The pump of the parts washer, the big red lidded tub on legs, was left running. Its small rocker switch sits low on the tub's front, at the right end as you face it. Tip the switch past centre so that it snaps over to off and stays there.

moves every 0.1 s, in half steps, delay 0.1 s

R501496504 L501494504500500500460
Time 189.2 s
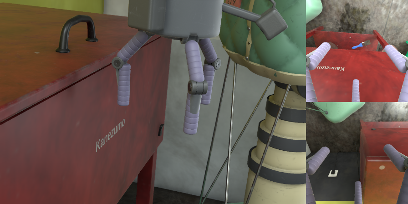C519 R515534482500600500526500403102e526398524 L510542365500600500525500403102e557410390

L510496517499502504460
L523500541501508508460
R502498502 L540504576504512517500
L554508606507516523500
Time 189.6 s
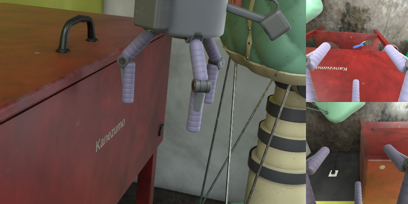C519 R515534482500600500526500403102e526398524 L512542370497600501522501403098e559408391

L564510628510518528460
L568512636510518530460
L568512640512516530460
L565514644514512532460
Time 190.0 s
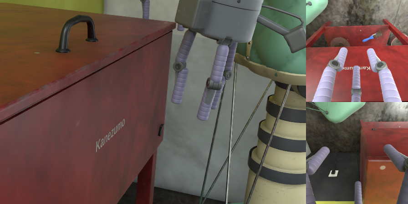C519 R515534482500600500526500403102e526398524 L522544390482598507512509401032e566404392

L565518646516508532468
L561520647516504532500
L559524649518500531500
L552526650520496531500
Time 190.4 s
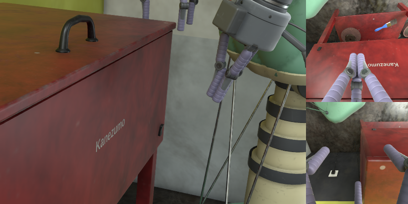C519 R515534482500600500526500403102e525398524 L532548412466593515507519402002e571407391

L546532650522492531500
L538536650522490531500
L527542647522486531500
L515550645520484533500
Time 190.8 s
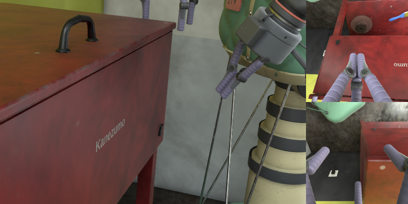C519 R515534482500600500526500403102e525398524 L538554435451584524507531405002e573423386

L494560632516484534500
L474570620511486536500
L457570593503490535500
L449562566498492532500
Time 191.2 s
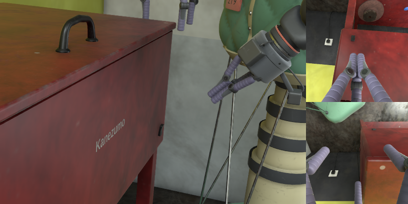C519 R515534482500600500526500403102e525398524 L535564454434571525507540409002e572451387

L458544539495496524500
L473524519
hold
hold
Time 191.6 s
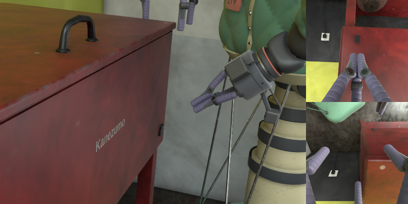C519 R515534482500600500526500403102e526398524 L530570459427564523505538408002e569463391

hold
hold
hold
hold
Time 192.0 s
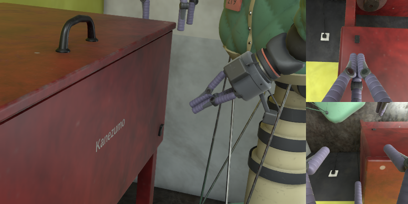C519 R515534482500600500526500403102e525398524 L530570459427564523505538408002e569463391

L502496502
hold
hold
L502496502
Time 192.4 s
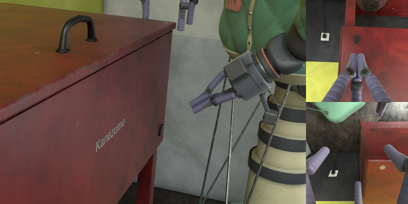C519 R515534482500600500526500403102e525398524 L530570459427564523505538408002e569463391

hold
hold
L487518506500498502500
L474540511
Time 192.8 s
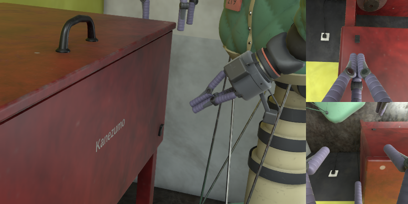C519 R515534482500600500526500403102e525398524 L530571459427564523505538408002e569463391

L458568514
L447580517
L447570517
L453550516
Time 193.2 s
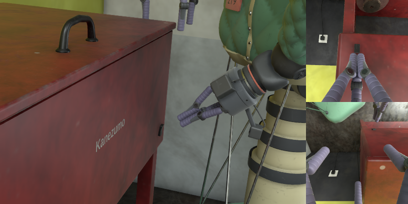C519 R515534482500600500526500403102e526398524 L522582461426564522505539408002e561472397

L462526513
L468510510
L475502509
L477502507
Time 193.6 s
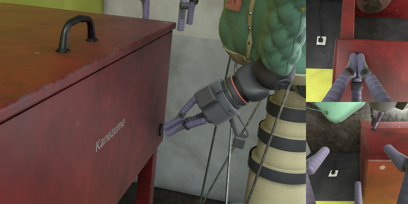C519 R515534482500600500526500403102e526398524 L518585463426564522506538408002e555474401

L479502507
L479502507
hold
L479502507
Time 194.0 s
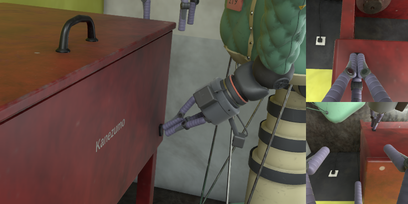C519 R515534482500600500526500403102e525398524 L517585463427564522507538408002e555474402

hold
hold
L496498503
L515492496500502502540
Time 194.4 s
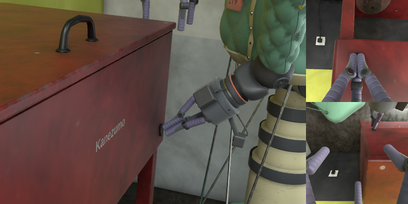C519 R515534482500600500525500403102e525398524 L517585463427565522507538408002e554473402

L544474488500502502540
L571450479500502502540
L596422475500500500540
L601408471500500500540
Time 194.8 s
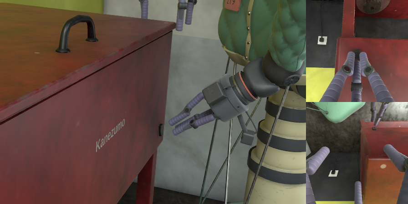C519 R515534482500600500526500403102e525398524 L525580460426564522506538408029e565471395

L588414475500500500540
R500498502 L569430483500500500540
L542454491500500502531
R497498504
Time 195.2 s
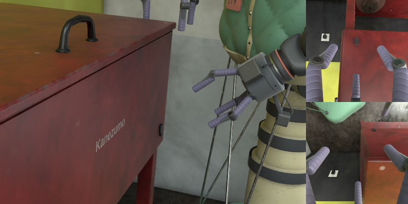C519 R515534482500600500526500403102e525398524 L537568456426564522506538408097e581463387

hold
hold
hold
hold
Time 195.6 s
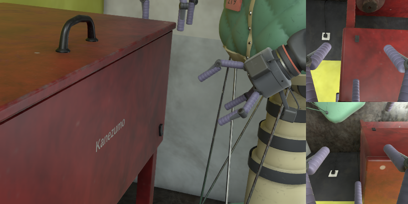C519 R515535482500600500526500403102e525398524 L538567456426564522506538408100e583462387

hold
hold
hold
hold
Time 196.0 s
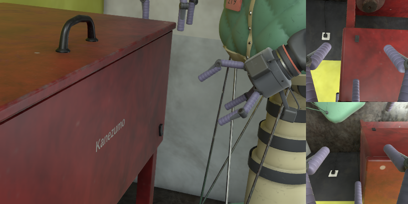C519 R515535482500600500526500403102e525398524 L538567456426564522506538408100e583462387

hold
hold
hold
hold
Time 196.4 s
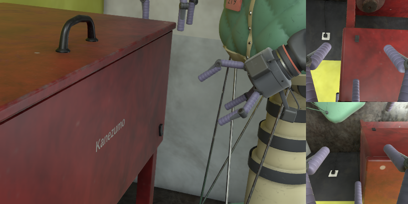C519 R515535482500600500526500403102e525398524 L538567456426564522506538408100e583462387

hold
hold
hold
hold
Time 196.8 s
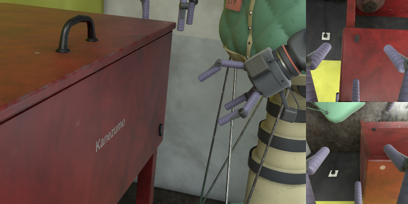C519 R515535482500600500526500403102e525398524 L538567456426564522506538408100e583462387

done
